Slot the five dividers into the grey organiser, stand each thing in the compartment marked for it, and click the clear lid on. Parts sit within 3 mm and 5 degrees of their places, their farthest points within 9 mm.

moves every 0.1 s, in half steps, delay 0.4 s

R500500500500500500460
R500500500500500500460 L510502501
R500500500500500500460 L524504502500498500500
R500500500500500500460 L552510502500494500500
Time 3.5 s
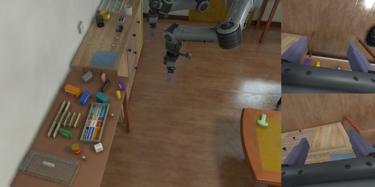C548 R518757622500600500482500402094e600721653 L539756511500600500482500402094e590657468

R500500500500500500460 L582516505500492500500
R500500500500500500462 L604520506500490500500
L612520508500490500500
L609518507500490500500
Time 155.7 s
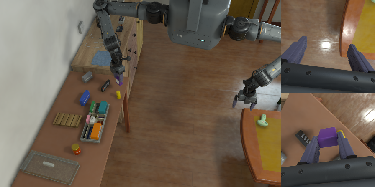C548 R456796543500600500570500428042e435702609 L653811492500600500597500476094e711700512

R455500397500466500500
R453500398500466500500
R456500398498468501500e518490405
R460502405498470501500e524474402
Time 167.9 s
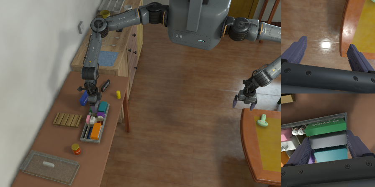C548 R422815502500600500513499599079e436708564 L653811492500600500597500476094e711700512

hold
hold
hold
hold
hold
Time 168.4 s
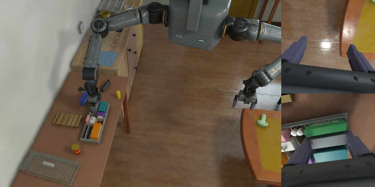C548 R422816502500600500513500599079e436708564 L653811492500600500597500476094e711700512

R500498500
R500492500
R500474500
R499452498
R511440510500500500460
R534440531500500500460
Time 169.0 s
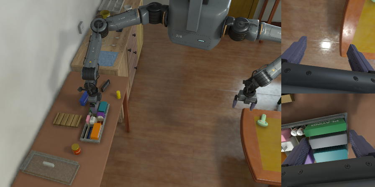C548 R422815502500600500513500599092e436708564 L653811492500600500597500476094e711700512

R559456553500500500460
R577482568
R589498575500500500461e492492570
R593502578
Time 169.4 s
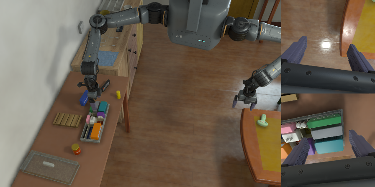C548 R424805504500600500513500599092e435704568 L652811492500600500597500476094e711700512

R585508573
R573522564
R551530542
R524528521
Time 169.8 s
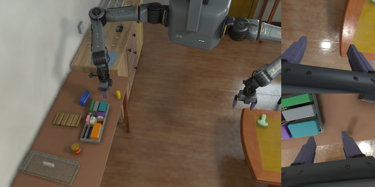C548 R442801519499600499513501599053e432701584 L653811492500600500597500476094e711700512

R506520503
R500508500
hold
R500500500
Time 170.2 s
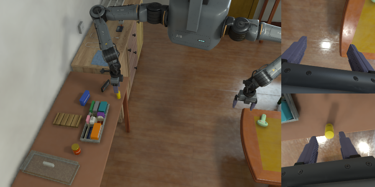C548 R455805531499600500513500599049e433703592 L653811492500600500597500476094e711700512

hold
hold
hold
R500508500
R500518500
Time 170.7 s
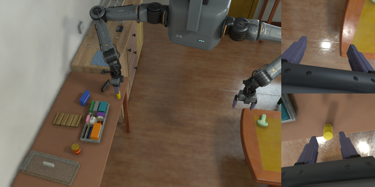C548 R456807531500600500513500599049e433704592 L653811492500600500597500476094e711700512

R500522500502502499500
R500522500500502500471
R500516500500500500500
R501510502
hold
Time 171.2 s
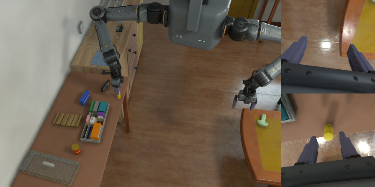C548 R456809531500600500513500599049e433705591 L653811492500600500597500476094e711700512

hold
hold
hold
hold
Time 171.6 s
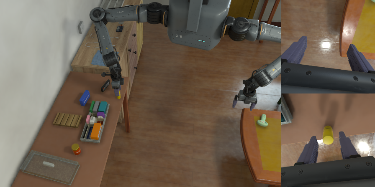C548 R456813531500600501513499599049e433706590 L653811492500600500597500476094e711700512

hold
R498494501
R498486501
R499466498
R499444498
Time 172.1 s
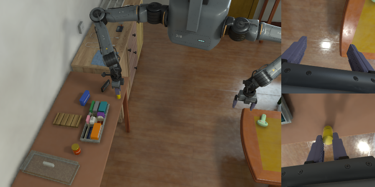C548 R456813531500600500513500599023e433706590 L653811492500600500597500476094e711700512

R492422491
R482416478
R458442448e498478473
R436474419e498482438
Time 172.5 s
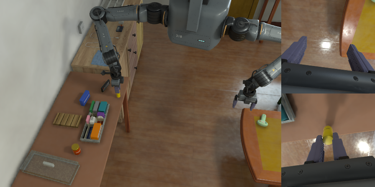C548 R456807531500600500513500599023e433705591 L653811492500600500597500476094e711700512

R426492407e498490422
R425498405e507496417
R424500408e507496414
R424502408e516498409
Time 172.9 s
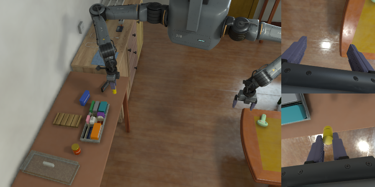C548 R449793523500600500513500599023e432700591 L653811492500600500597500476094e711700512

R428504410
R436506419
R458512448
R481518479
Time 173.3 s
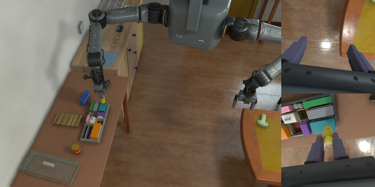C548 R432792502501600501513499599023e434699573 L653811492500600500597500476094e711700512

R496516498
R500506500
R499500498498500501500
hold
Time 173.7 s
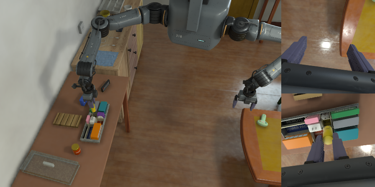C548 R420794488501600501513499599023e439700554 L653811492500600500597500476094e711700512

hold
hold
R500508500
R502518499
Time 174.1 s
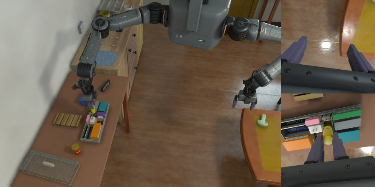C548 R420795487500600500513500599023e439701553 L653811492500600500597500476094e711700512

R503534501
R503546501500498500500
R502544499
R499538498
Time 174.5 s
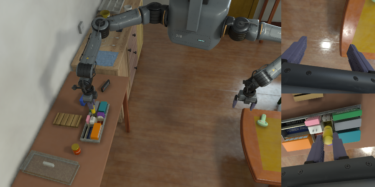C548 R420797487500600500513500599023e439701553 L653811492500600500597500476094e711700512

R500534500
R500530500
R500520500
R500512500
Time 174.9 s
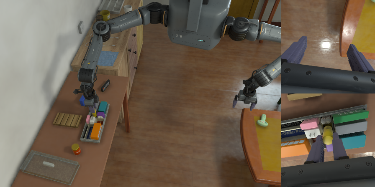C548 R421806487500600500512500599023e440706552 L653811492500600500597500476094e711700512

hold
R500502500
hold
hold
